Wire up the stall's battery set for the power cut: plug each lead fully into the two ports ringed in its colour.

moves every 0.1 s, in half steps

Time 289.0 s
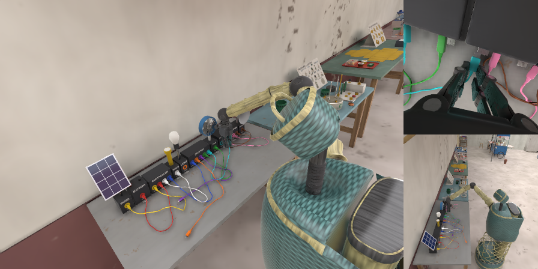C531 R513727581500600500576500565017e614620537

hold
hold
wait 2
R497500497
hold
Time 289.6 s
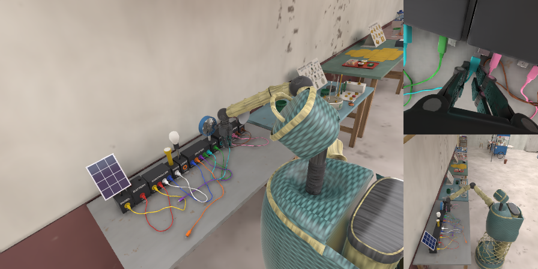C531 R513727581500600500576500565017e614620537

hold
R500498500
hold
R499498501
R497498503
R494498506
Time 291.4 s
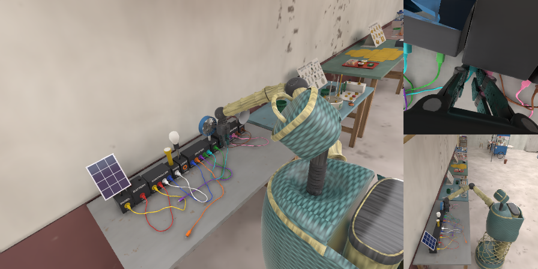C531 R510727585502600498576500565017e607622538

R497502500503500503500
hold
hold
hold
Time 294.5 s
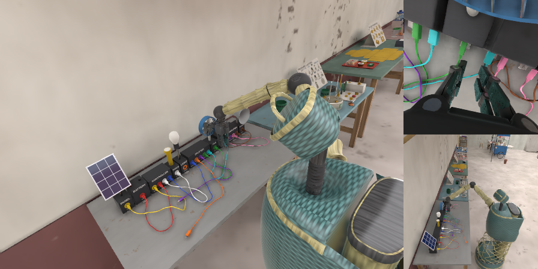C531 R505718574500600500570500571029e610615535

R429494401500464500500e456486496
R423500396500458500500e445488496
R423500396499454499500e442490496
R424500397499450499500e439494496
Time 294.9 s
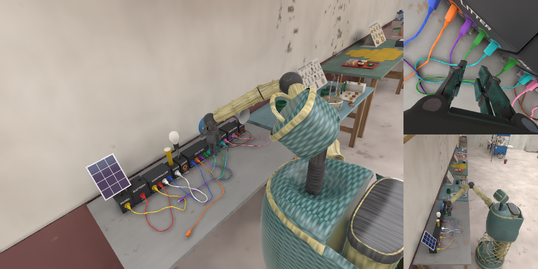C531 R491718554500600501547499588029e599612534

R423500399499446501500e435496495
R424502397499444501500e433498493
R424500400499444501500e431504493
R424500397500442500500e425504491
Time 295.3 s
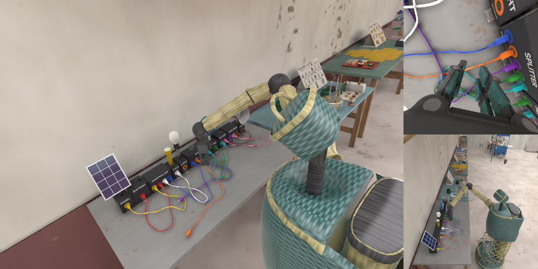C531 R472718528500600500501500600029e584611532

R424500397500444500500e421504486
R422500397497446500500e418506483
R423500399497448500500e418508481
R423502399499452501500e414510476
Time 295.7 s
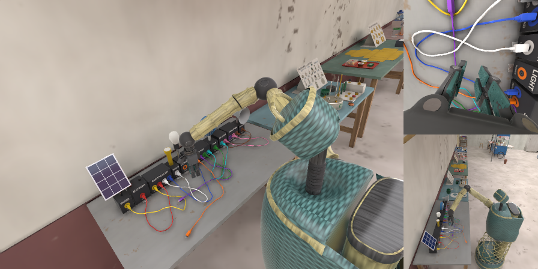C531 R455718506501600500461500592029e565612528

R426508399499458501500e415512475
R432516404500464500500e415516472
R436522414500470500500e419518471
R453524437499482501500e440518478
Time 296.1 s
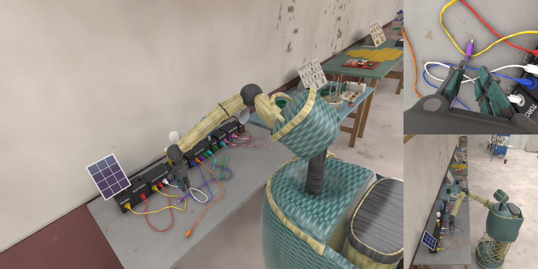C531 R440722485501600500439500579029e546615521

R470518459500492503500e463512486
R487508482
hold
hold
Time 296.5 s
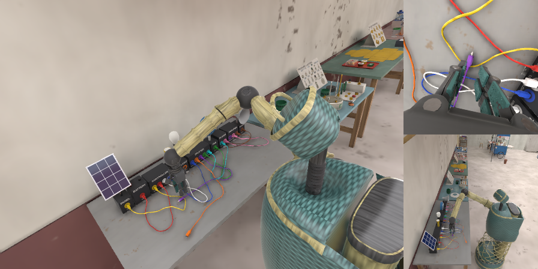C531 R438724482500600500437500578029e541617519

hold
R500500500
hold
R501502501
hold
R500500500
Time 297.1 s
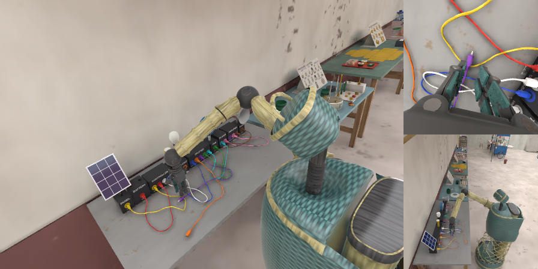C531 R438724482500600500437500578029e541617519

R500500500500498500500
hold
R501502499
R506514497
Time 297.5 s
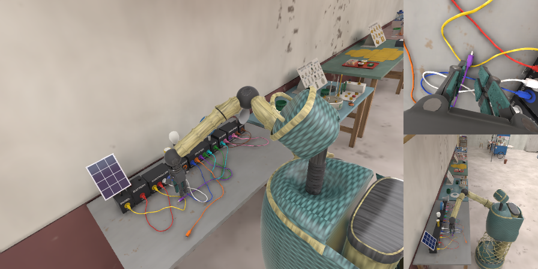C531 R438725482500600500437500577029e541617520

R508526494499500499500
R507534496
R504536499
R503532497e494516503
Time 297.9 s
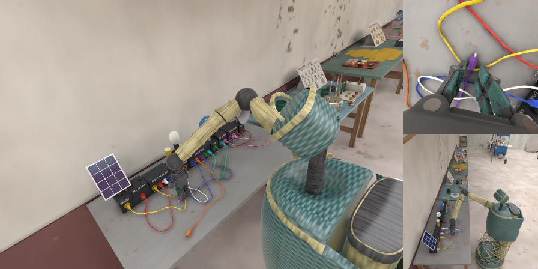C531 R440732481500600500437501577029e540620520

R501524499e496516504
R500514500e497510503
Re500500500
hold
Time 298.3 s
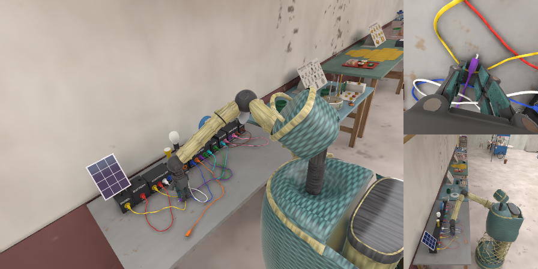C531 R440735481500600500437501577029e539622520

hold
R500500500500500500490
R500500500500500500490
R500498500500500500490
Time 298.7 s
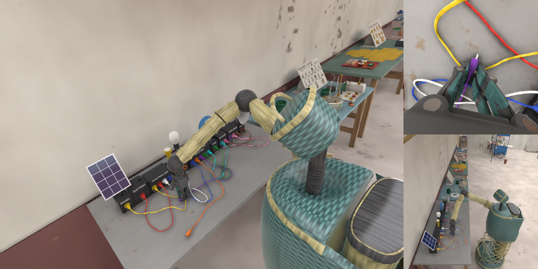C531 R440735481500600500437501577019e539622520

R500498500500500500491
R500500500500500500491
R500500500500500500494
R500500500500500500494
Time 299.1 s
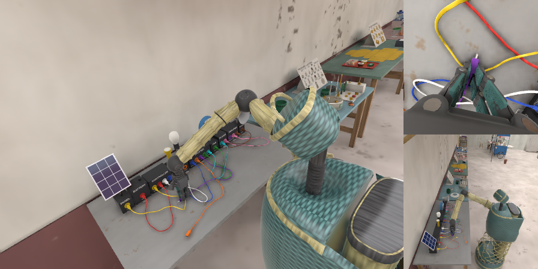C531 R440735481500600499437501577012e539622520

R500500500500500500494
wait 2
R500488497
R500474497
R500464500e510484499
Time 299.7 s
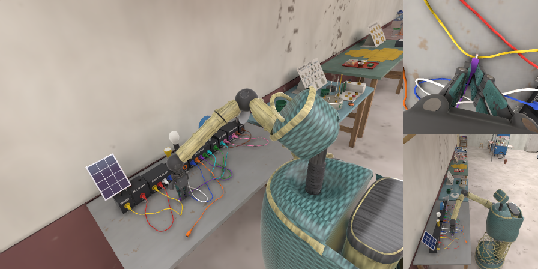C531 R440733481500600499437501577012e540620520

R500460500e510484499
R500474500501500499500e507488499
hold
hold
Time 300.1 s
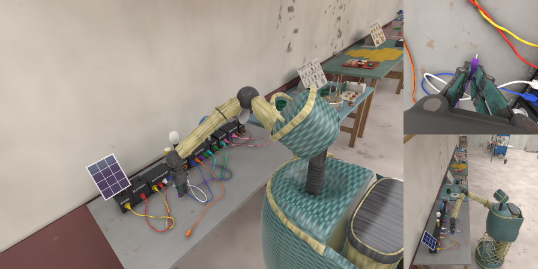C531 R440727481500600500437500577012e541618520

hold
R513498482
R529496462
R549494436e516474496
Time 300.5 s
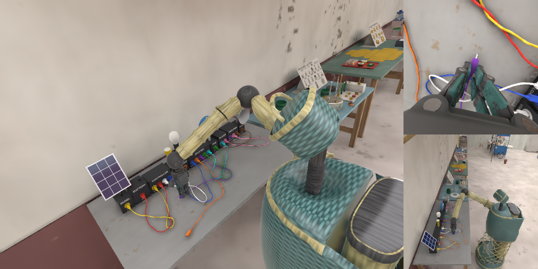C531 R442727479501600500437500577012e542615519

R565492418e517470494
R573490409e514462489
R579490406e514460486
R591488422e527462493
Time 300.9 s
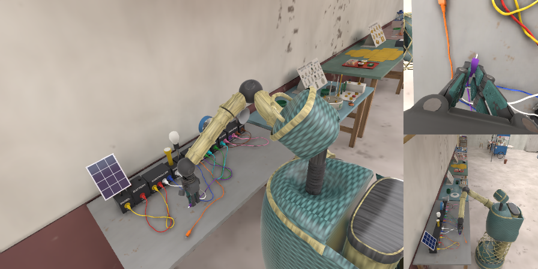C531 R458725458500600501436499577012e545607516

R603486444499502499500e545464503
R616484480497506500500e574464514
R619484511499512499500e596470525
R619484536499518499500e616478530
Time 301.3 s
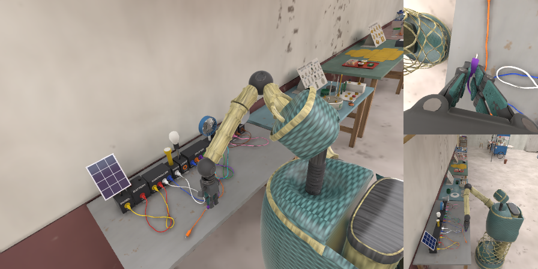C531 R483721453499600500440499580012e560599519

R613486550499522499500e627484530
R609484563500528497500e639492527
R604484572501530499500e644498522
R595486583501534499500e651506518
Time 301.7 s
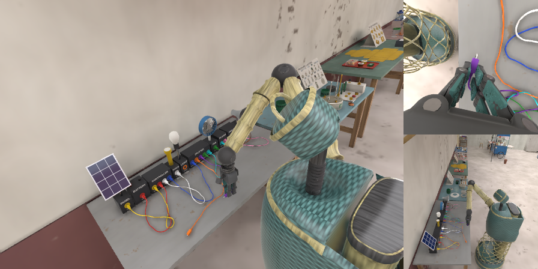C531 R504719463499600500454500589012e591597525

R588488593501536499500e651516512
R577490601500538497500e647526505
R567490609500540497500e636530499
R559490614501542499500e624534494
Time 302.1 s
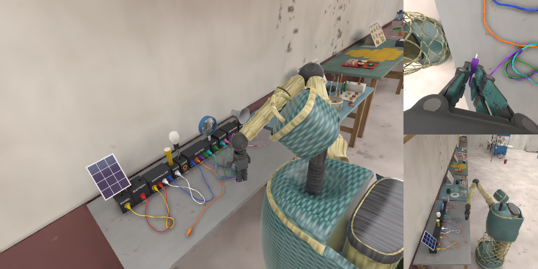C531 R524716487499600499484501599012e624603527

R554490616503542497500e610536491
R553492617503544497500e603538490
R553492620501544499500e592538487
R550492620501542499500e579536485
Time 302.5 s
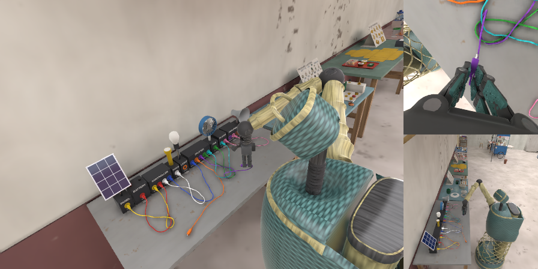C531 R536714513500600499516501599012e647612525

R546494619503542497500e562534488
R539498623504542499500e544530493
R530502626503540500500e523520497
R516508629501538499500e497510506
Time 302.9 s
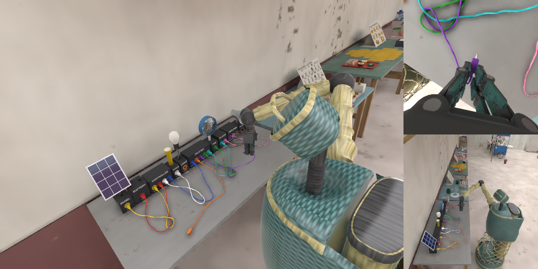C531 R544714539499600499545501589012e658619523

R504512630501536499500e475504514
R488518629501534499500e453498521
R475524625503532500500e437496527
R467528622503528500500e424500532
